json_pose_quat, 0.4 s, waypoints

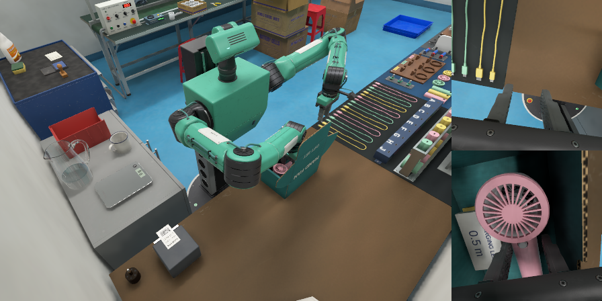R 388 41 31, 1 0 -100, -100 1 -1, 43. L 352 319 140, 0 0 -100, 2 -100 0, 40. Base. Camera 801 -633 931, -54 43 -72, 66 75 -5
{"right": {"position": [0.388, 0.041, 0.031], "rotation": [0.004, -0.704, 0.710, -0.004], "gripper": 0.043}, "left": {"position": [0.352, 0.319, 0.140], "rotation": [0.002, -1.000, -0.009, -0.002], "gripper": 0.040}, "base": [0.000, 0.000, 0.000]}

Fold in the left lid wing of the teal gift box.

{"right": {"position": [0.388, 0.032, 0.136], "rotation": [0.017, -0.704, 0.710, 0.008]}, "left": {"position": [0.356, 0.313, 0.145], "rotation": [-0.016, -0.999, 0.040, -0.017]}}
